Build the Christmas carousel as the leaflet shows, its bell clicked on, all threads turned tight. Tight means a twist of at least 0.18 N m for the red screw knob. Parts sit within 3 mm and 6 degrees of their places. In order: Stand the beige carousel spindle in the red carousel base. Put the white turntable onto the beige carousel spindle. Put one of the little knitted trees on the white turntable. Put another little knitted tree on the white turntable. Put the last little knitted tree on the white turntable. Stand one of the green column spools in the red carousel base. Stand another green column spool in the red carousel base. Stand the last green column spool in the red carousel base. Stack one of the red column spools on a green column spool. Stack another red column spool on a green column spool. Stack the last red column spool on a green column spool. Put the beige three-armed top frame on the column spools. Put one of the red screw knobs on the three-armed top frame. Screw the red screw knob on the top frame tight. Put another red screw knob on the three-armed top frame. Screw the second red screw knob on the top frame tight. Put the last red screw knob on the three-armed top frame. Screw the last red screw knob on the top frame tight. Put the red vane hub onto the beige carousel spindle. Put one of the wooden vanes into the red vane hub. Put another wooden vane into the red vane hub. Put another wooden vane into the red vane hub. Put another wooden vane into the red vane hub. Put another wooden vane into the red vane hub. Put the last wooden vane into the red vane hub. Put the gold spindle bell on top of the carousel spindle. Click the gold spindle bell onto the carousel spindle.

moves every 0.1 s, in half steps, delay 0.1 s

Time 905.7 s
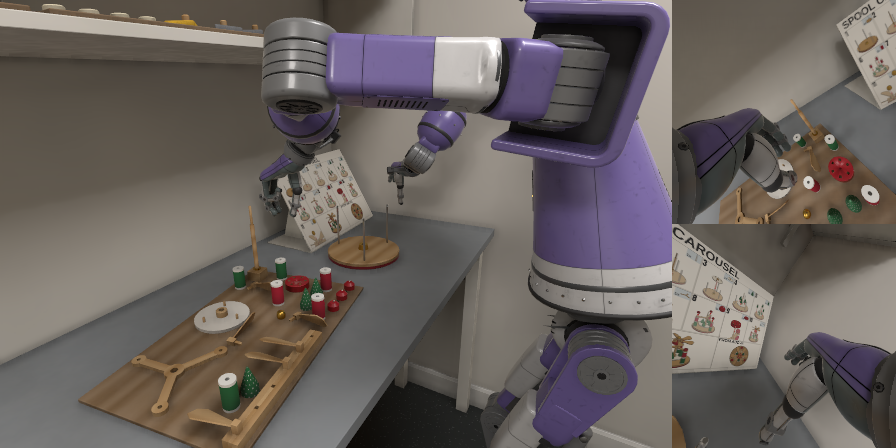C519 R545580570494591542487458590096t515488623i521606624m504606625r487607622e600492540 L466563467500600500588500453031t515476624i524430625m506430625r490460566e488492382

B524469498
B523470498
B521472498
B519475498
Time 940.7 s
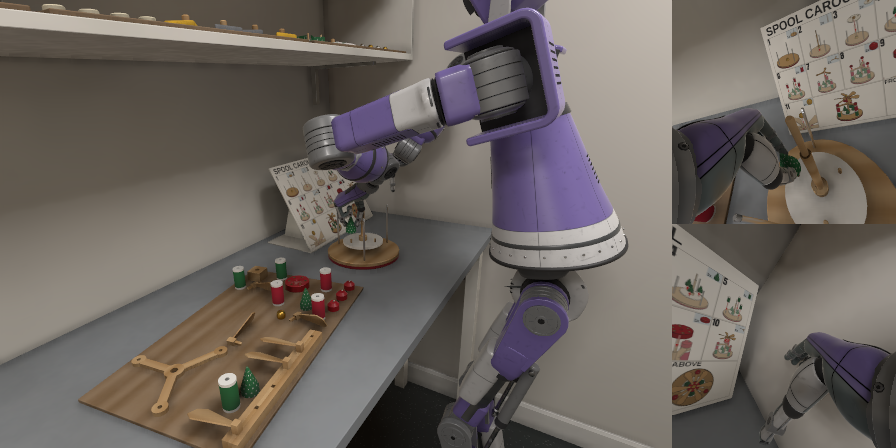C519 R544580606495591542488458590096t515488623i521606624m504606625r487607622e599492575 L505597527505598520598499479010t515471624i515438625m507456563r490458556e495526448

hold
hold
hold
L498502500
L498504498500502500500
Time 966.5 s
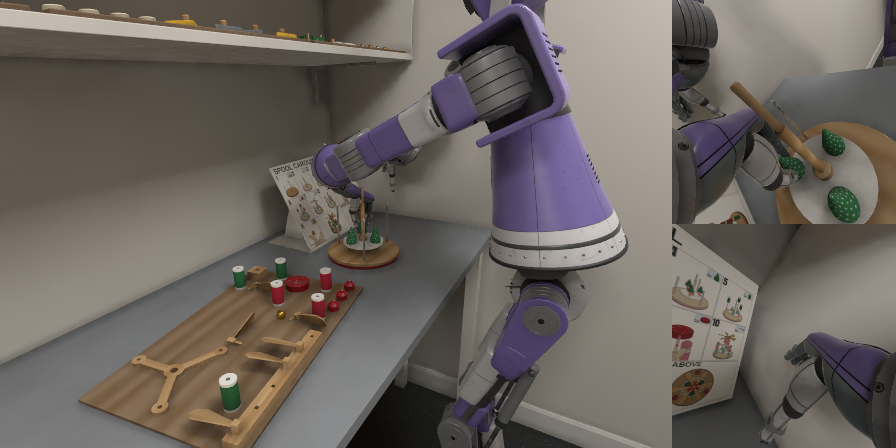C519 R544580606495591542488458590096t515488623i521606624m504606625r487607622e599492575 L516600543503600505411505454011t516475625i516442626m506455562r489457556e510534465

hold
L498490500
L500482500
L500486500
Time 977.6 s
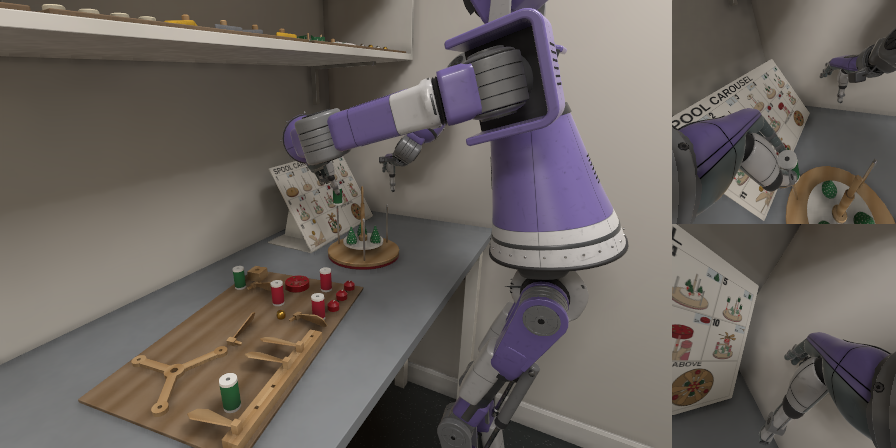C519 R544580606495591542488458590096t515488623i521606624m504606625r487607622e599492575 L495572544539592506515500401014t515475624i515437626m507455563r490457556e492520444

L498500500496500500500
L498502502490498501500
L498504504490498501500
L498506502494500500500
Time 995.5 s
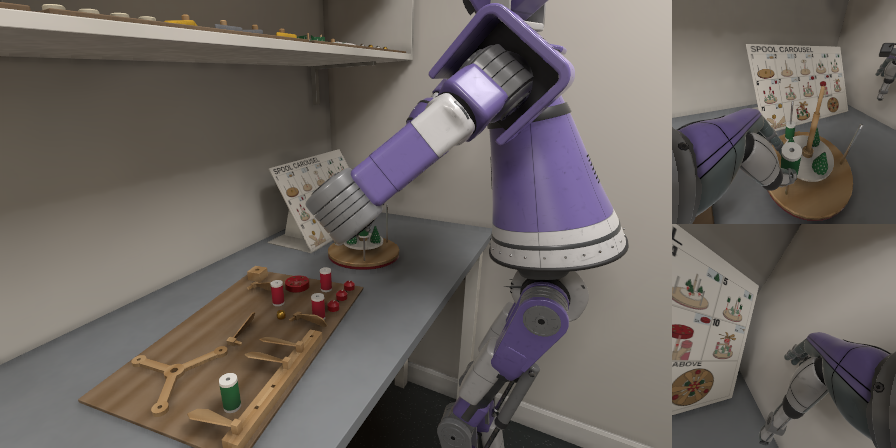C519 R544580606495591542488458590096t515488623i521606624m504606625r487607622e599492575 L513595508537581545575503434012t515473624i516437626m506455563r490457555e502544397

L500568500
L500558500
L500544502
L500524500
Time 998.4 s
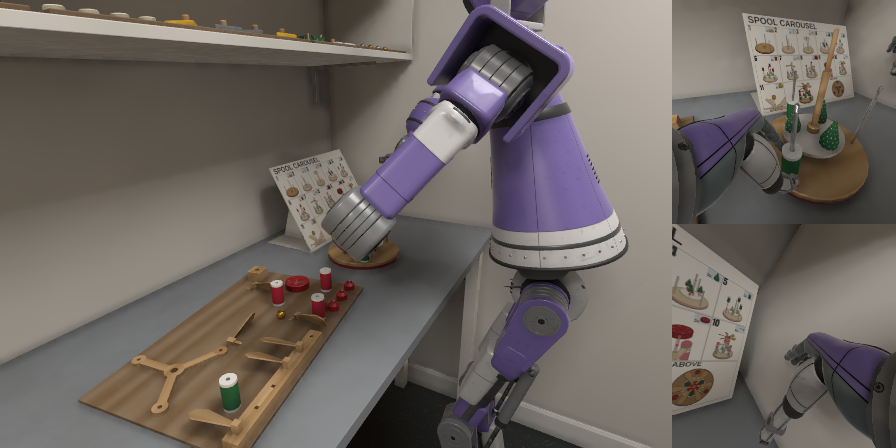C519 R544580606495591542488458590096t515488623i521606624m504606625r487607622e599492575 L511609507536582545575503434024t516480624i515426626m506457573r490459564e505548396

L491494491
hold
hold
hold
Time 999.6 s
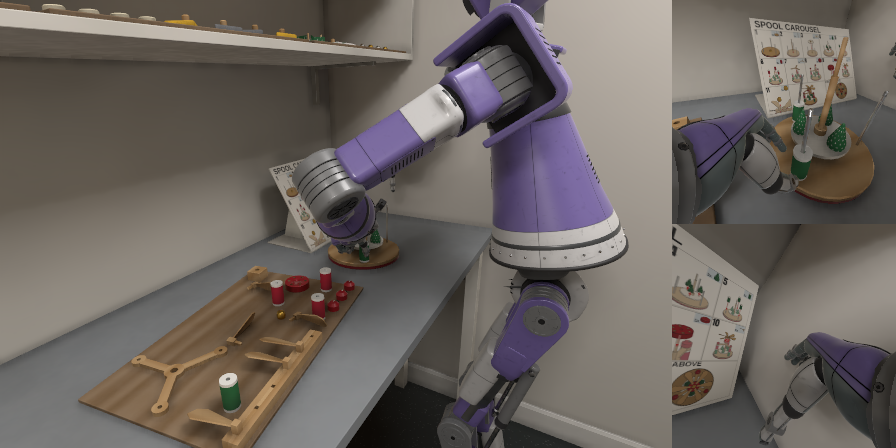C519 R544580606495591542488458590096t515488623i521606624m504606625r487607622e599492575 L509608505536581546575503434024t515481624i515426626m506457574r490460566e492532405

Le475454544
L500500500e479454547
Le481454551
Le485452555
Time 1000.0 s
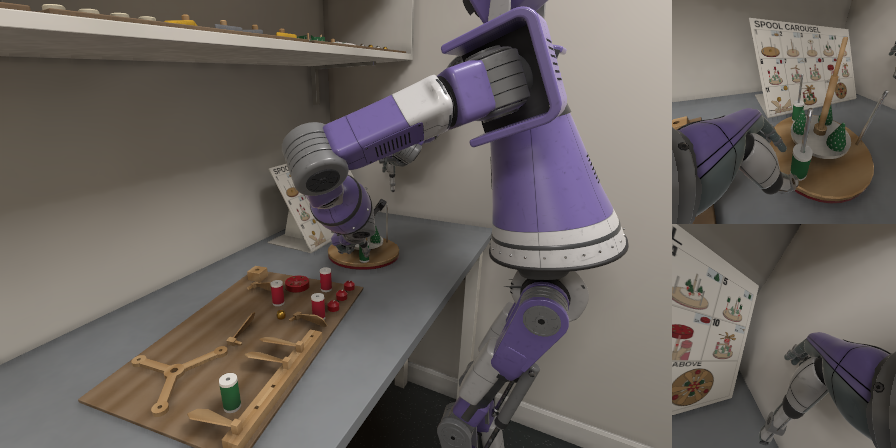C519 R544580606495591542488458590096t515488623i521606624m504606625r487607622e599492575 L510608505536581546575503434024t515481624i516426626m506457574r490460566e488522415

L500502500498500498500e490456557
L500500500e494472534
L500500500
hold
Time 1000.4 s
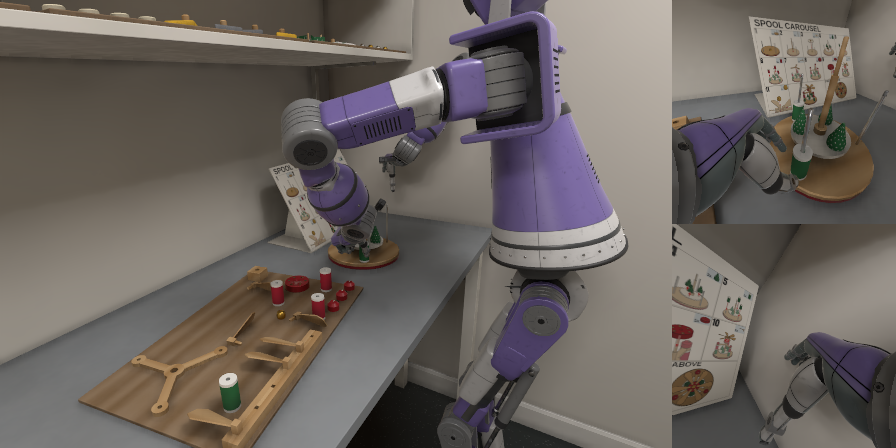C519 R544580606495591542488458590096t515488623i521606624m504606625r487607622e599492575 L509608505537581545575502434024t515481624i516426626m506457574r490460566e486516422

hold
hold
L493486484t500501500i499498500
L484470465498498502500e494484444
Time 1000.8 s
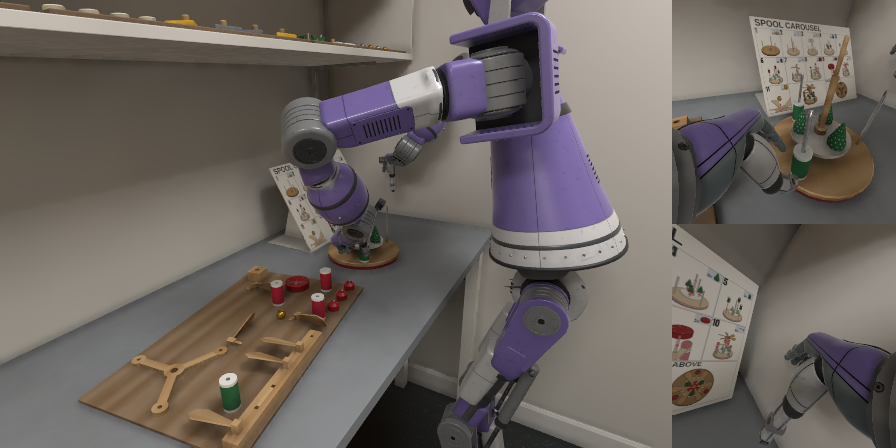C519 R544580606495591542488458590096t515488623i521606624m504606625r487607622e599492575 L509608505537581545575502434024t515481624i515426626m506457574r490460566e486515421

L474466444498494502500e500488408
L467472426498492500500t500501500e511492387
L460474414498492500500e522492376
L460478412496492500500e532494378
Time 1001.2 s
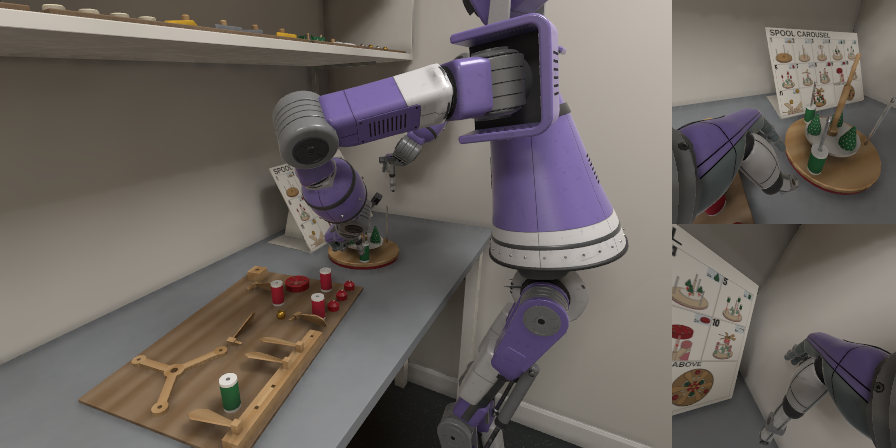C519 R544580606495591542488458590096t515488623i521606624m504606625r487607622e599492575 L503601491534583545578502438026t515481624i515424626m506457574r490460566e488513398

L458482408496490500500e543494383
L456484409496488502500e549490393
L456486409496488502500e554488402
L458488408496488500500e555484414
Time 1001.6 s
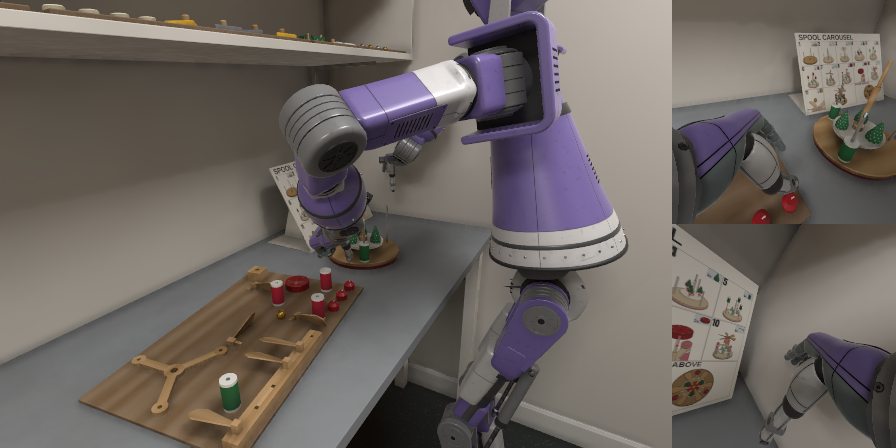C519 R544580606495591542488458590096t515488623i521606624m504606625r487607622e599492575 L494597471529585545583501444026t515482624i515424626m506457574r490460566e499511374

L458486408496486500500e555480426
L458488408494486502500e558482434
L458490410494486502500
L458494408494486500500
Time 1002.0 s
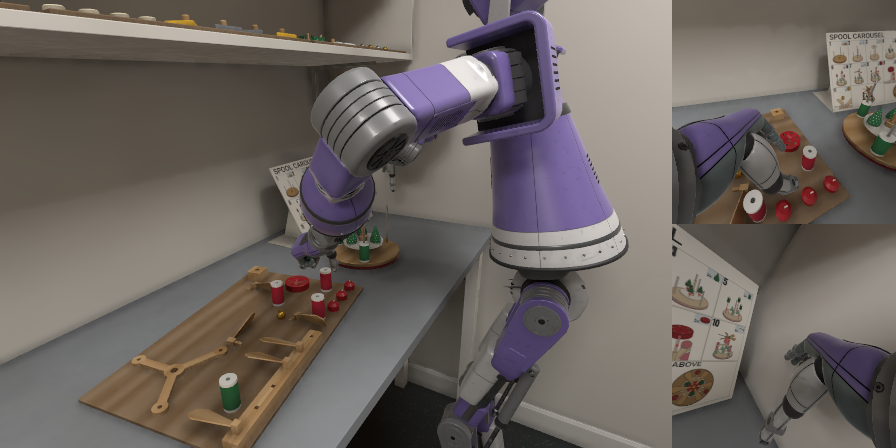C519 R544580606495591542488458590096t515488623i521606624m504606625r487607622e599492575 L485594450523586544588500453026t515482624i515424626m506457574r490460566e511506359

L456494409496486502500
L456494409496486502500
L458494406494486502500
L458494410494486502500
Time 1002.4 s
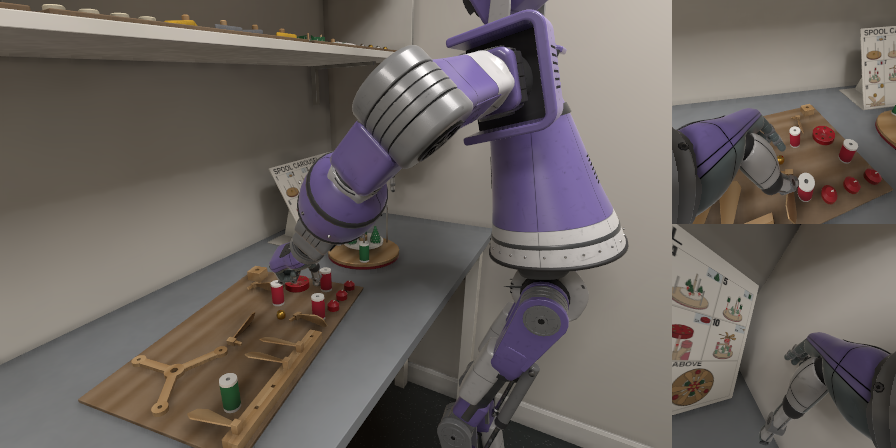C519 R544580606495591542488458590096t515488623i521606624m504606625r487607622e599492575 L475593430517588544593500463026t515482624i515424626m506457574r490460566e521502351

L456496407494486500500
L458498410494488500500
L458500408494488502500
L456500409496488502500
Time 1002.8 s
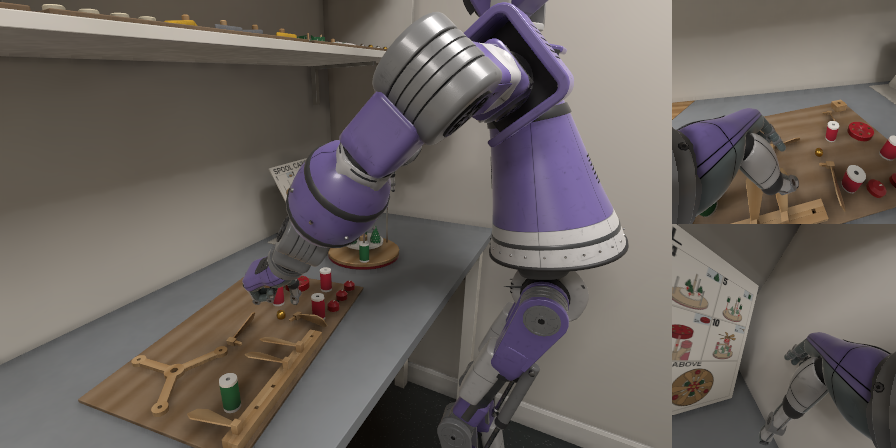C519 R544580606495591542488458590096t515488623i521606624m504606625r487607622e599492575 L466592409512590541596500472026t515482624i515424626m506457574r490460566e523495350

L456502407496488502500
L458506408496490500500
L456510409496492500500
L461516418496492500500
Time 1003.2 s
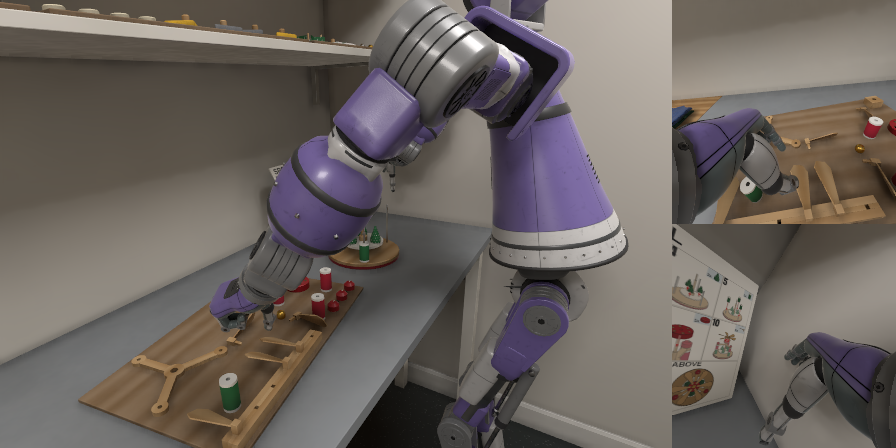C519 R544580606495591542488458590096t515488623i521606624m504606625r487607622e599492575 L456593389508591540598500480026t515482624i515424626m506457574r490460566e521494352

L470522436496492502500
L479524457
L488516477
hold
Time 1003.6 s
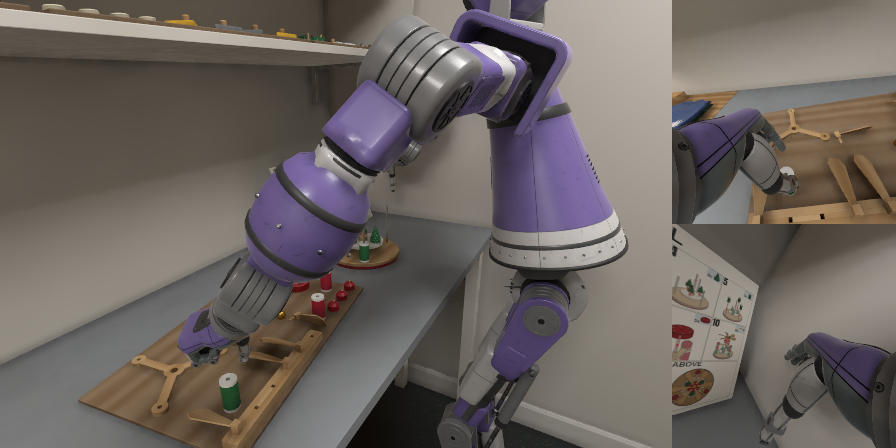C519 R544580606495591542488458590096t515488623i521606624m504606625r487607622e599492575 L450597376506592539599500484026t515482624i515424626m506457574r490460566e519499353

L500502500
hold
L500502500
L502514500
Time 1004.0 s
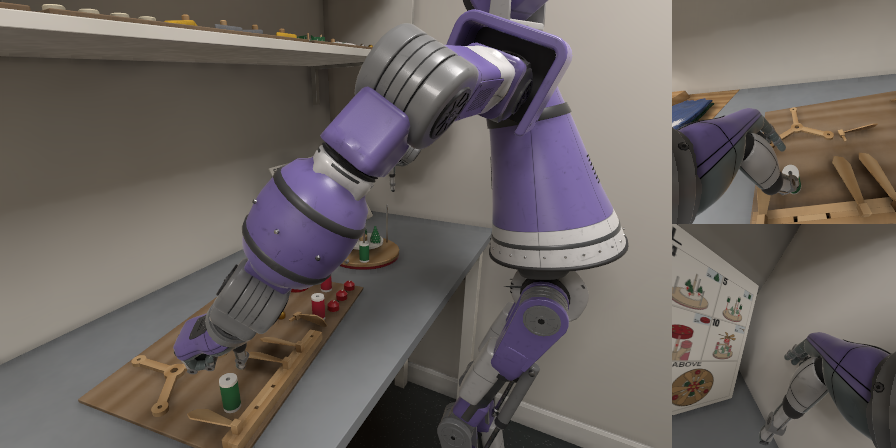C519 R544580606495591542488458590096t515488623i521606624m504606625r487607622e599492575 L450598376506592538599501484026t515482624i515424626m506457574r490460566e519499353

L504530500500498498500
L502536500
L500536498
L500534498
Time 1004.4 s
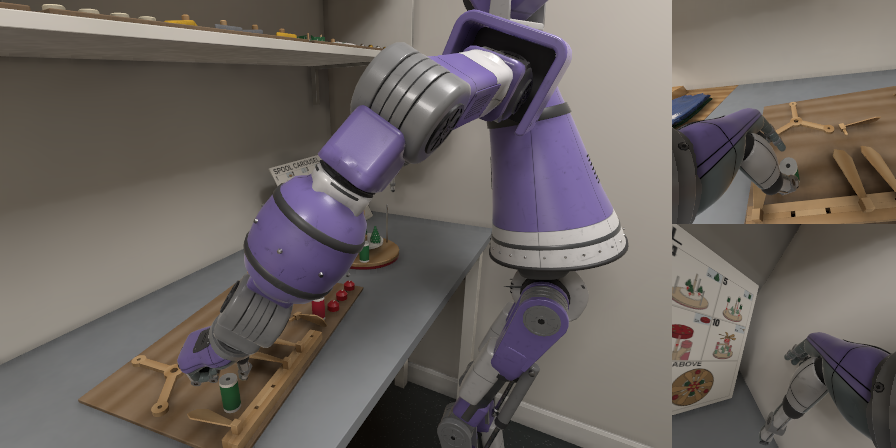C519 R544580606495591542488458590096t515488623i521606624m504606625r487607622e599492575 L451605376506592539599500485026t515482624i515424626m506457574r490460566e517504354

L502532500
L500518500
L500506500
hold
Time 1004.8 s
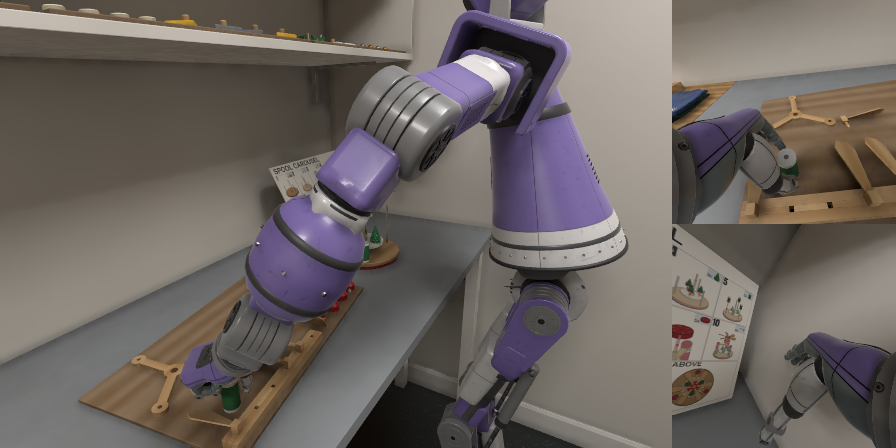C519 R544580606495591542488458590096t515488623i521606624m504606625r487607622e599492575 L451609375506592538599500485026t515482624i515424626m506457574r490460566e517508355

hold
Lt500497500i500504500
Lt500495500i500507500
Lt500495500
Lt500495500i500507500
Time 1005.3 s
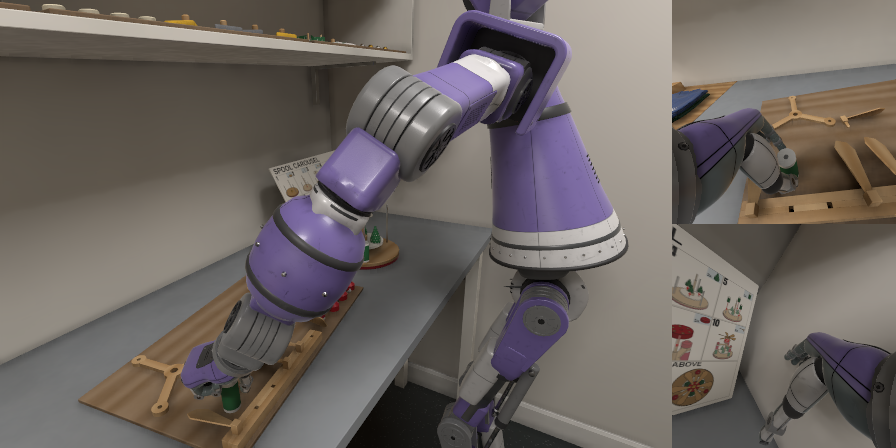C519 R544580606495591542488458590096t515488623i521606624m504606625r487607622e599492575 L451609376506592538599500485021t515478624i515429626m506457574r490460566e517508355

Lt500496500i500507500
Lt500496500i500507500
Lt500499500
Lt500495499i501507498
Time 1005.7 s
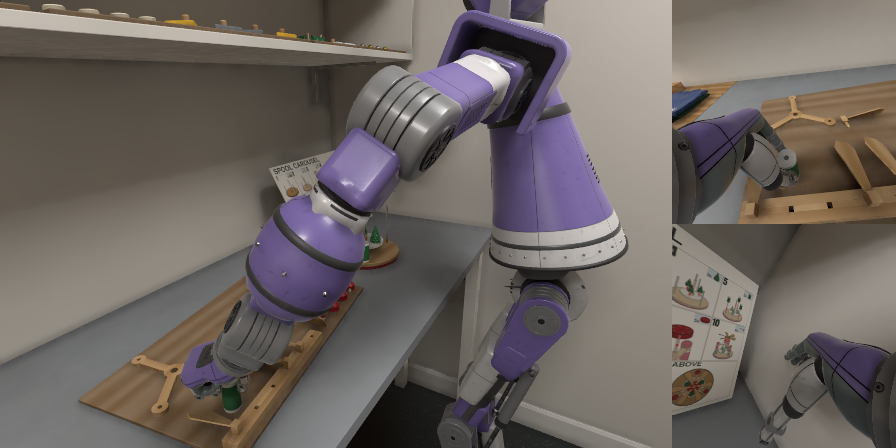C519 R544580606495591542488458590096t515488623i521606624m504606625r487607622e599492575 L451609376506592538599500485015t515475625i515435626m506457574r490460566e517508355

Lt501489497i502511496m500500497r500500497
Lt501484496i502515495
L500498500i502514496m500500497r500500497
L500488500t501484496m500500497r500500497
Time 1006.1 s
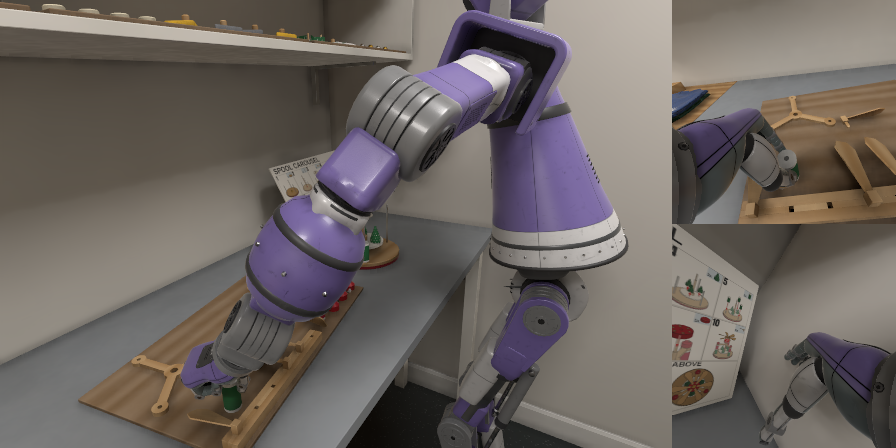C519 R544580606495591542488458590096t515488623i521606624m504606625r487607622e599492575 L451609376506592538599500485013t515475624i515437625m506457572r490460563e517508355

L500476500t502484496m500500497
L500472500m500500497r500500497
L502472502
L507468516500502500500t502485496i503515495m500500497r500499497
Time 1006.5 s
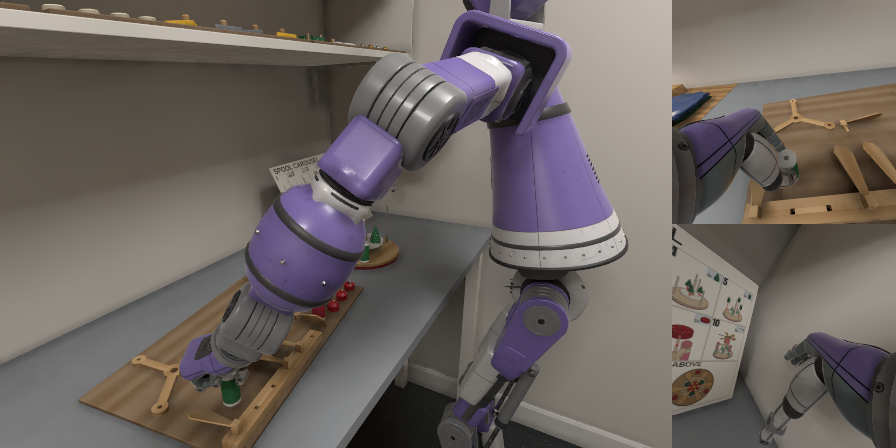C519 R544580606495591542488458590096t515488623i521606624m504606625r487607622e599492575 L451604376506592538599500485013t515474624i515436626m506457568r490460560e518503354

L516464533500504500500
L528460554500506500500
L537460572500508500500m500500497r500499498
L541462582500512500500
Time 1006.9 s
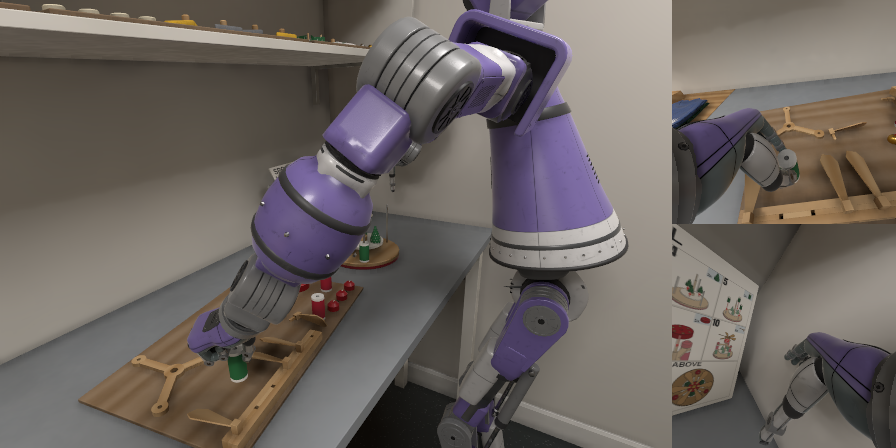C519 R544580606495591542488458590096t515488623i521606624m504606625r487607622e599492575 L455596385507592538598500482013t515474624i516437626m507457566r490459557e521494352

L544466585502514500500
L544468587502514500500m500499499r500499500
L546470591500514500500
L546470589500516500500
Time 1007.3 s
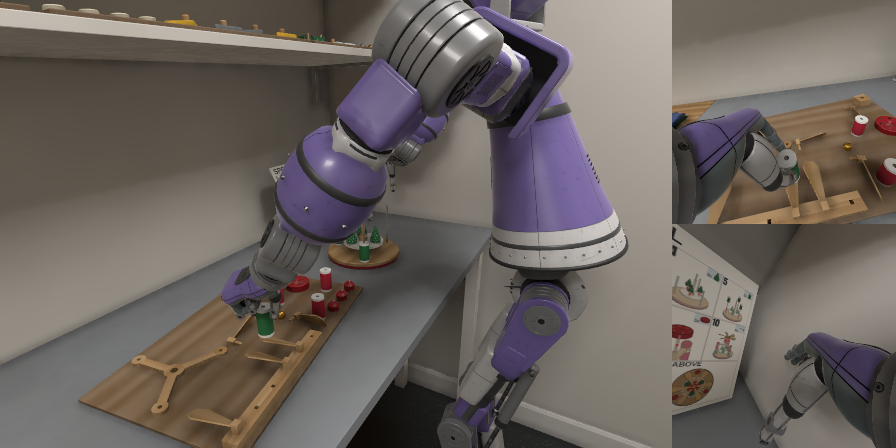C519 R544580606495591542488458590096t515488623i521606624m504606625r487607622e599492575 L465588404510592537596500472013t515474624i516437626m507456563r490458556e524490350

L546472589502516498500
L546474589502516498500
L548476591500518500500
L546476589500518500500
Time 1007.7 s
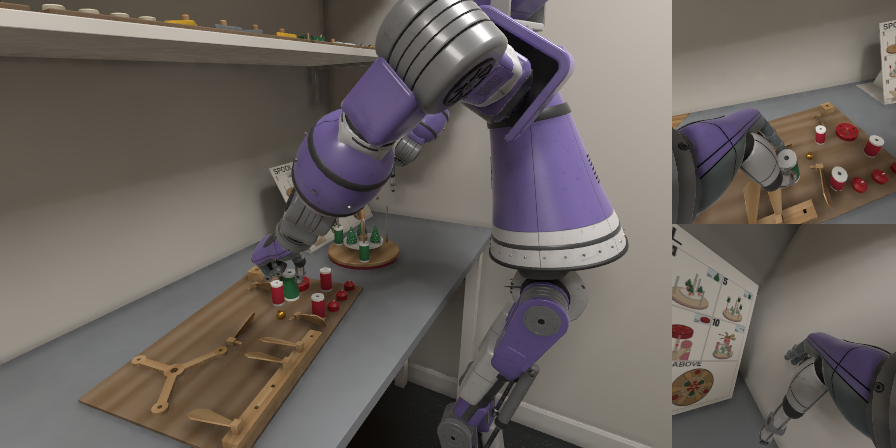C519 R544580606495591542488458590096t515488623i521606624m504606625r487607622e599492575 L475582424515592536592500461013t515474624i516437626m507456563r490457556e523491351

L546476591502518500500
L546478589502516500500
L544476591500516500500
L544478591500516500500t503485496m500499500
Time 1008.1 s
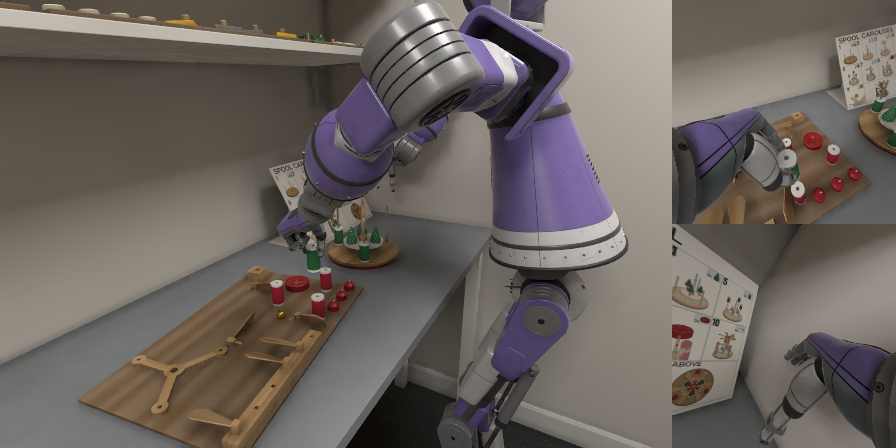C519 R544580606495591542488458590096t515488623i521606624m504606625r487607622e599492575 L485577444520592534586500449013t515474624i516437626m507456563r490457556e518499354

L546478591500516500500
L546478591500514500500
L546480593502512500500
L546482593502512500500e454570565
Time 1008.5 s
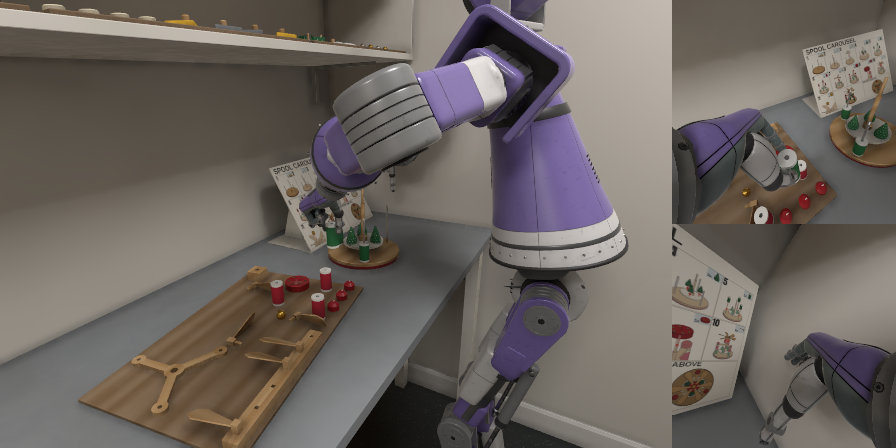C519 R544580606495591542488458590096t515488623i521606624m504606625r487607622e599492575 L495572464523592531580500440014t516474624i516437626m507455563r490457556e509513362

L546482593500510500500
L544482589500508500500
L546484589
L546484591500502500500
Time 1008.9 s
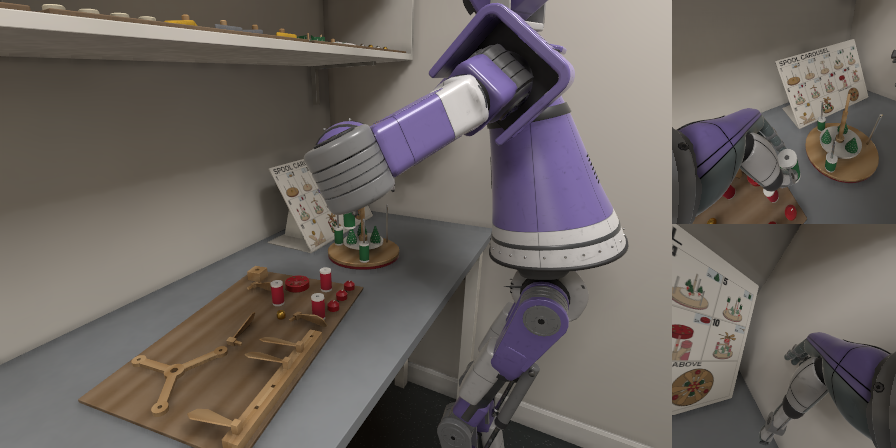C519 R544580606495591542488458590096t515488623i521606624m504606625r487607622e599492575 L505569484526592529576500435014t516474624i516437626m507455563r490457556e500529382

L546486593e473552618
L546488593e482542621
L548490593e492536623
L548492591e502528620
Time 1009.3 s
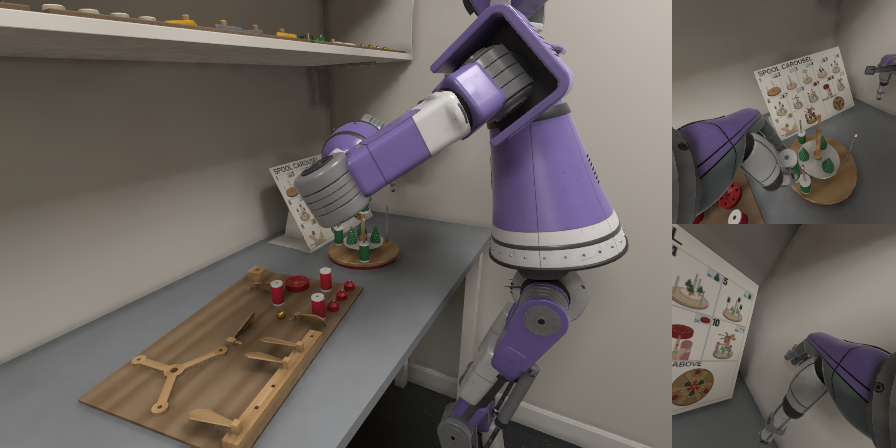C519 R544580606495591542488458590096t515488623i521606624m504606625r487607622e599492575 L515566505526592529575499434014t516474624i516437626m507455563r490457556e495539408

L548494591e509522616
L548498593e519516613
L546502593e527512606
L544510587e530510594
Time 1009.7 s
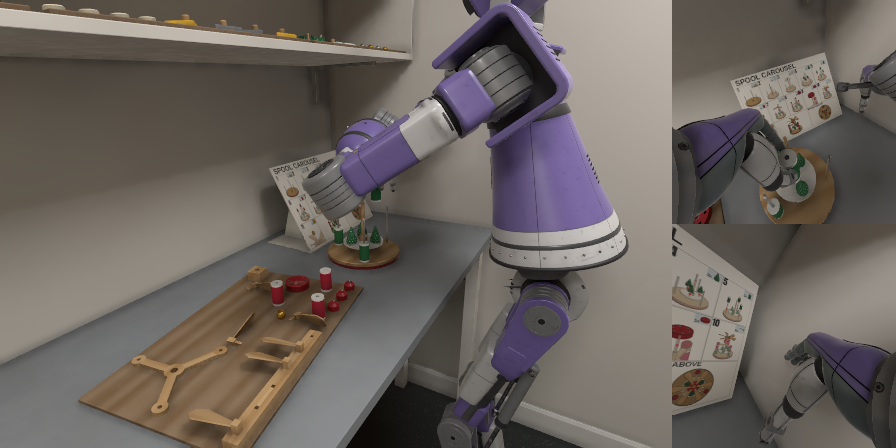C519 R544580606495591542488458590096t515488623i521606624m504606625r487607622e599492575 L525565526526592529575499434014t516474624i516437626m507455563r490457556e499542433

L541520580e533512580
L530532558e531514552
L518536537e524514527
L509524515
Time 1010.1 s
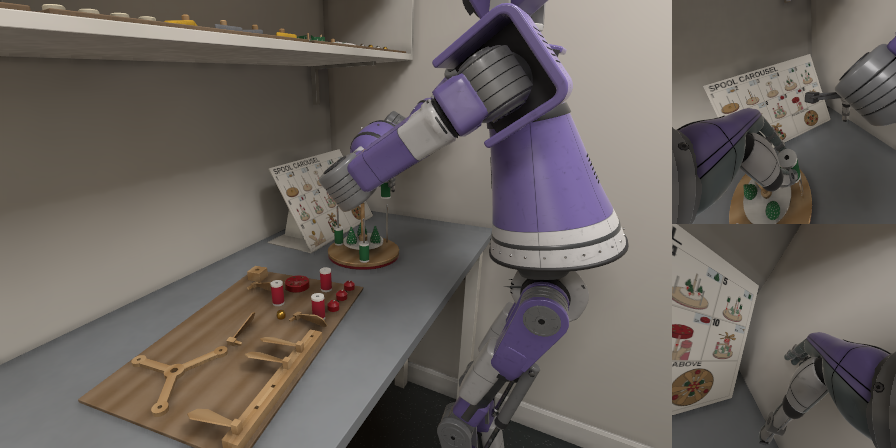C519 R544580606495591542488458590096t515488623i521606624m504606625r487607622e599492575 L533570541526592528575499434014t517474624i516437626m507455563r490457556e505545446

L502510504
hold
hold
L500500498
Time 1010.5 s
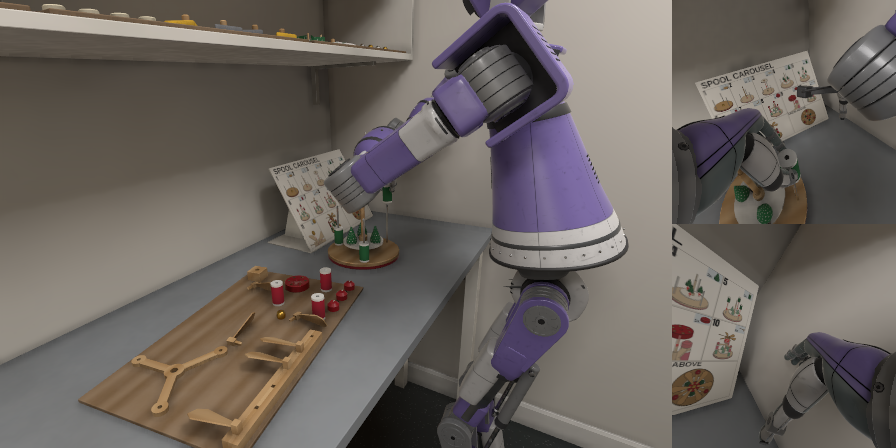C519 R544580606495591542488458590096t515488623i521606624m504606625r487607622e599492575 L534572542526592529575500434014t517474624i516437626m507455563r490457556e506546446

L502502498500500504500
L502504498500500506500
L502506500500500504500
L500508500
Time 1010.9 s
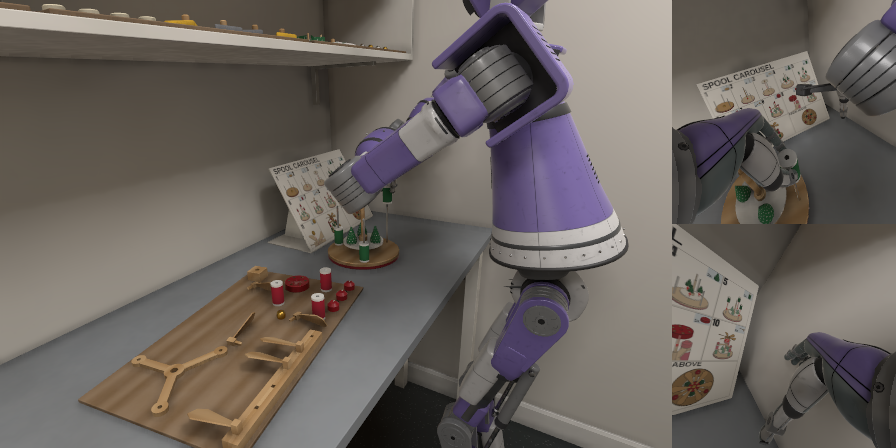C519 R544580606495591542488458590096t515488623i521606624m504606625r487607622e599492575 L534573542523593529575502434014t517474624i516437626m507455563r490457556e506546446

L500508500
L500510500
L500510500
L500508500
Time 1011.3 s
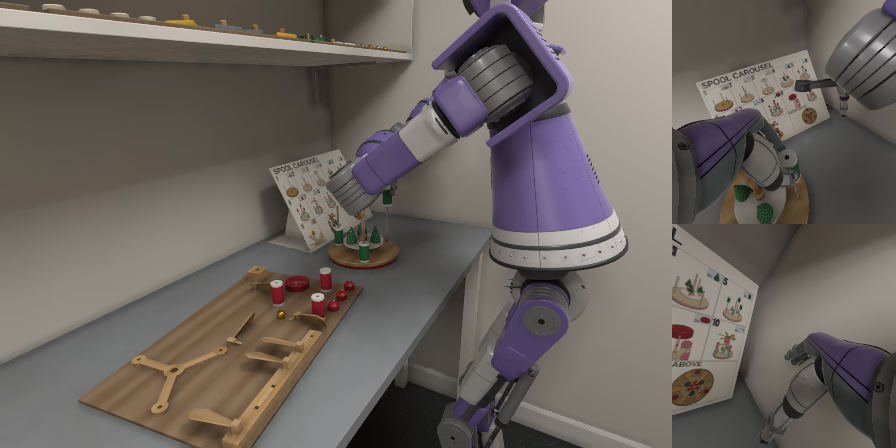C519 R544580606495591542488458590096t515488623i521606624m504606625r487607622e599492575 L534575542523593529575502434014t517474624i516437626m507455563r490457556e506547446

Lt500485496
L500502500
hold
hold
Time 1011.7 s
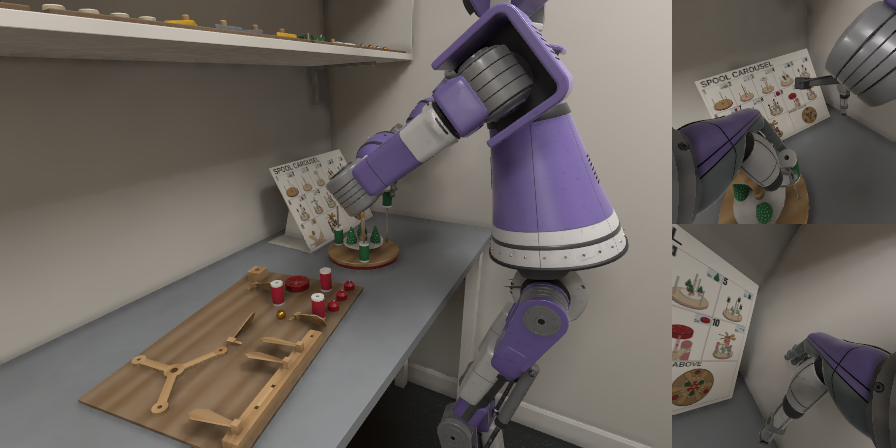C519 R544580606495591542488458590096t515488623i521606624m504606625r487607622e599492575 L534576542523593529575502434014t516474624i516436626m507455563r490457556e507547446

L498512500
L498528500502498498500
L500546500
L500558500e511518487
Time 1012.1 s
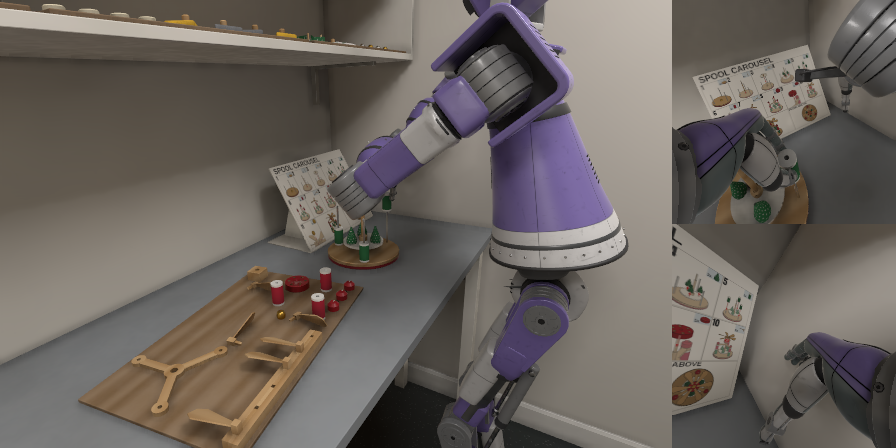C519 R544580606495591542488458590096t515488623i521606624m504606625r487607622e599492575 L534582542524592530576502435014t516474624i516436626m507455563r490457556e508550444

L500566500e511518487
L500568500
L500568500
L500568500
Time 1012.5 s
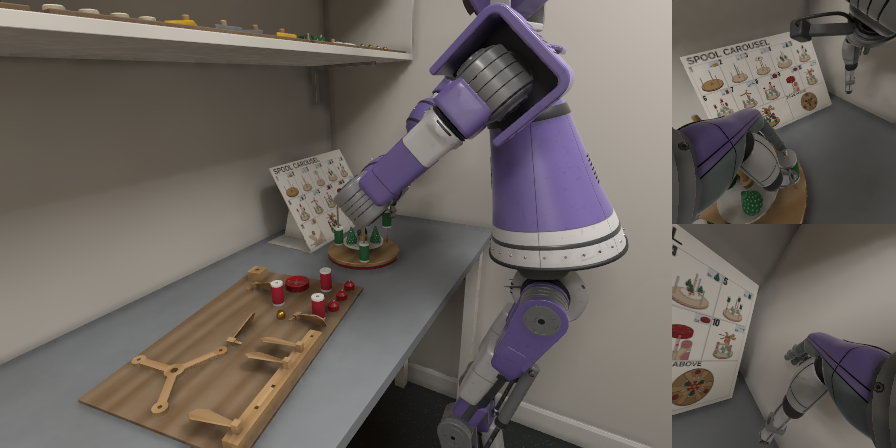C519 R544580606495591542488458590096t515488623i521606624m504606625r487607622e599492575 L534597542524592530576502435014t515474624i516437626m507455563r490457556e512554441

L500556500
L500544500
L500524500e504502500
L500506500
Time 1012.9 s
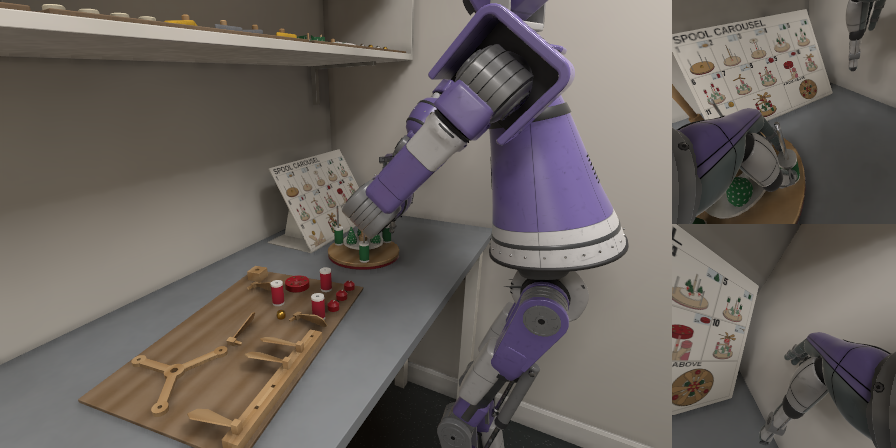C519 R544580606495591542488458590096t515488623i521606624m504606625r487607622e599492575 L534606542524592530576502435014t515474624i516437626m507455563r490457556e514557440

Lt502485497i501514496
hold
Lt502489498i501511497
Lt500496499i501504499
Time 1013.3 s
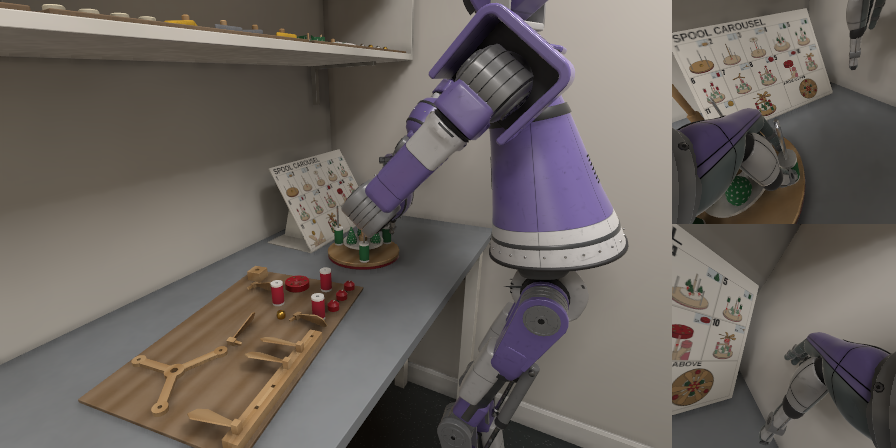C519 R544580606495591542488458590096t515488623i521606624m504606625r487607622e599492575 L534606542524592530576502435014t516474625i515436626m507455563r490457556e514557440

L500500500t499501500i501500500
Lt499501500i501499500
Lt500502500i501498500
Lt500502500i500498500
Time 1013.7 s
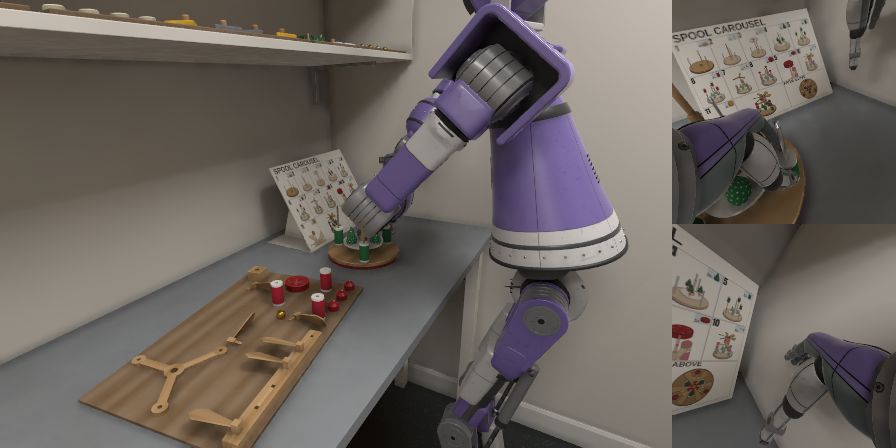C519 R544580606495591542488458590096t515488623i521606624m504606625r487607622e599492575 L534606542524592530576502435017t516476625i516434626m507455563r490457556e514557440

Lt500506500i500493500m500501502r500501501
Lt499507500i499491500m500501505r500501505
Lt499504500m500500506r500503506
Lt500501500m500500506r500502506
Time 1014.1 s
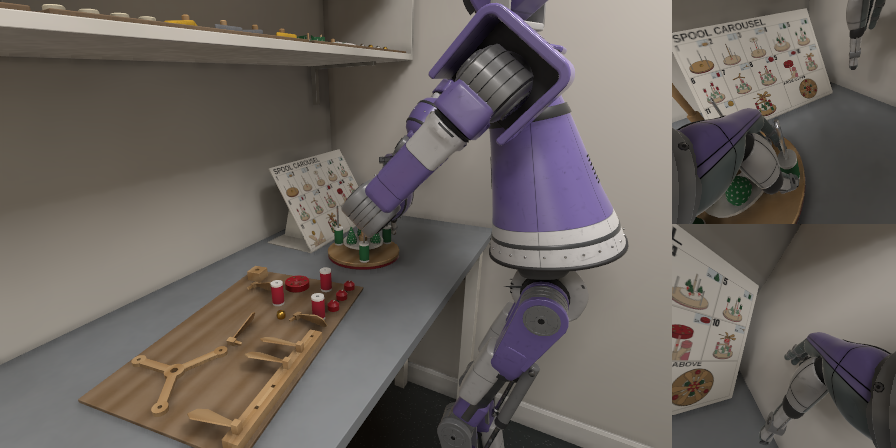C519 R544580606495591542488458590096t515488623i521606624m504606625r487607622e599492575 L534606542524592530576502435027t515482625i516426626m507456567r490459560e514557440

Lm500500506r500501505
Lm500501505
L500496500
L502476500r500500501
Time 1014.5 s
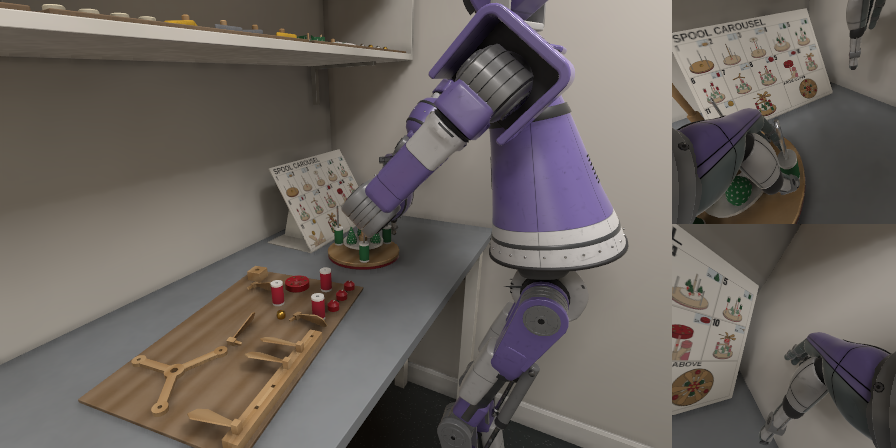C519 R544580606495591542488458590096t515488623i521606624m504606625r487607622e599492575 L534606542524592530576502435027t515482625i515425626m507456574r490460565e514557440

L502454502
L504442504
L506444504
L506452506e487482517
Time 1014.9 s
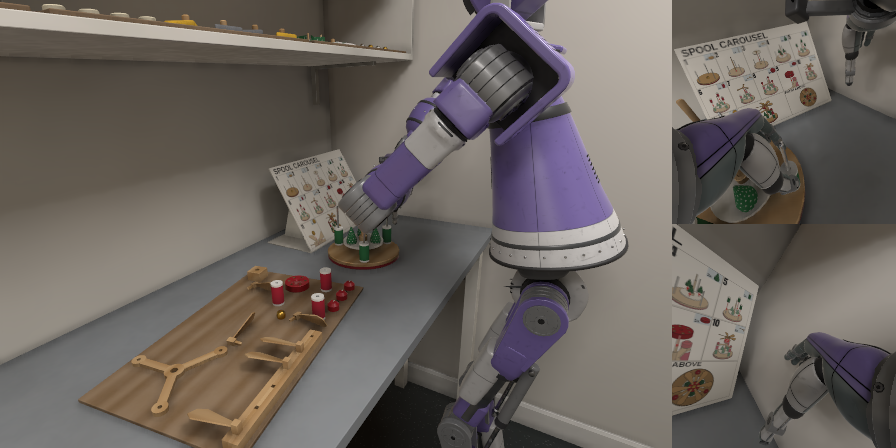C519 R544580606495591542488458590096t515488623i521606624m504606625r487607622e599492575 L534594543523592530576502435027t515482625i515425626m507456574r490460566e512554442

L509464509
L509466511
L508466507
L506460496
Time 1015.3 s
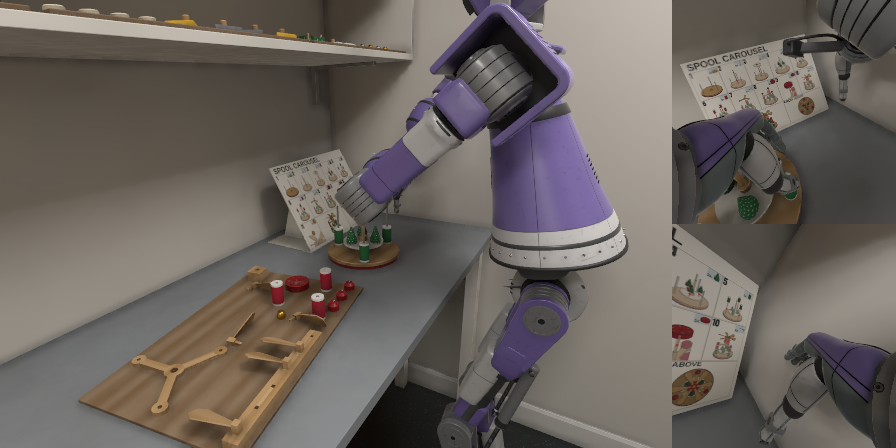C519 R544580606495591542488458590096t515488623i521606624m504606625r487607622e599492575 L536587545524592530576502435027t515482625i515425626m507456574r490460566e511552446

L499454480502498498500
L491456450504494496500e476492463
L485464423506492496500e470496436
L476478409506492494500
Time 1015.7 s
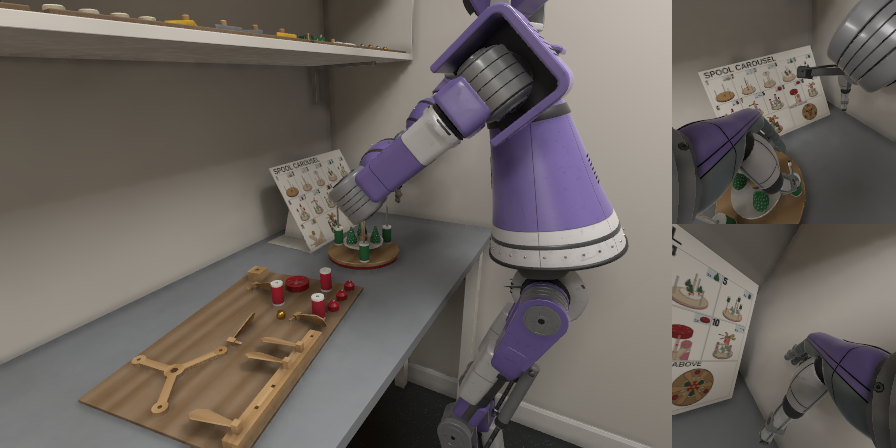C519 R544580606495591542488458590096t515488623i521606624m504606625r487607622e599492575 L535577535524591534578502438027t515482625i515425626m507456574r490460566e506550438

L470492404506490494500
L464504400508488494500
L458510405507490492500e488490375
L452516407507490492500e492476372
